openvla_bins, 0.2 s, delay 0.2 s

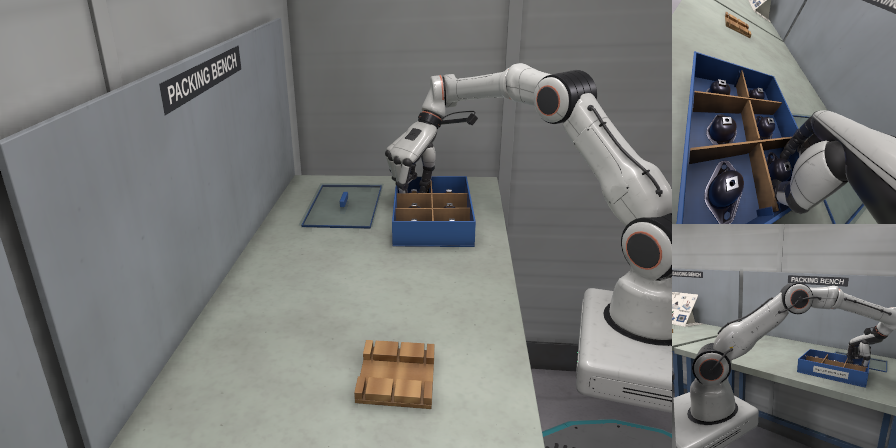R 213 -77 1638, 5 91 41, -77 30 -56, 22, tips 21 36 176, 22 96 178, 9 63 89, -14 61 79, -31 60 72. Base. Camera 655, -6 -91 -42

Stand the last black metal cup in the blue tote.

126 105 117 128 128 128 41 128 128 128 128 128 128 128 128 128 128 128 128 128 128 128 128 128 128
